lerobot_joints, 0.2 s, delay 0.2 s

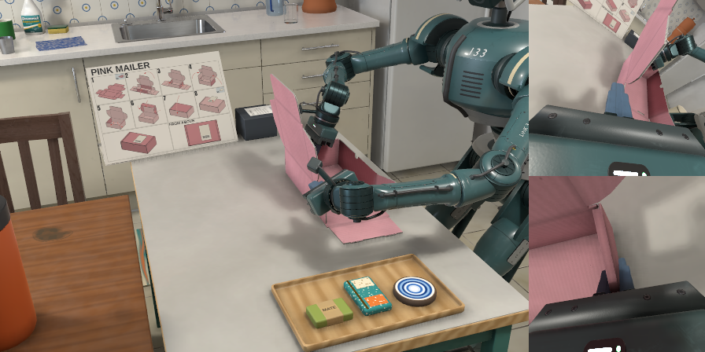R joints 70 37 -80 107 53 -85 69, 503 -127 823, 39 0 -92, 1 -100 1, 9. L joints 61 35 -47 48 128 -84 -66, 598 196 915, 6 -95 -30, -93 -16 33, 0. Torso joints 318. Base. Camera 1000 1309 1515, -22 -87 -43, -96 27 -4
{"right_j1.pos": 69.8, "right_j2.pos": 36.8, "right_j3.pos": -79.8, "right_j4.pos": 107.4, "right_j5.pos": 52.6, "right_j6.pos": -84.6, "right_j7.pos": 68.7, "right_grip.pos": 8, "left_j1.pos": 61.4, "left_j2.pos": 35.3, "left_j3.pos": -47.3, "left_j4.pos": 48.3, "left_j5.pos": 128.3, "left_j6.pos": -83.8, "left_j7.pos": -65.8, "left_grip.pos": 0, "t1.pos": 317.7, "forward.pos": 0.0, "left.pos": 0.0, "turn_left.pos": 0.0}

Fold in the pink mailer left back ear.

{"right_j1.pos": 69.6, "right_j2.pos": 36.9, "right_j3.pos": -80.0, "right_j4.pos": 107.4, "right_j5.pos": 52.3, "right_j6.pos": -84.2, "right_j7.pos": 68.6, "right_grip.pos": 4, "left_j1.pos": 66.8, "left_j2.pos": 33.1, "left_j3.pos": -54.3, "left_j4.pos": 44.7, "left_j5.pos": 119.9, "left_j6.pos": -84.0, "left_j7.pos": -53.9, "left_grip.pos": 0, "t1.pos": 317.4, "forward.pos": 0.0, "left.pos": -0.1, "turn_left.pos": 0.0}
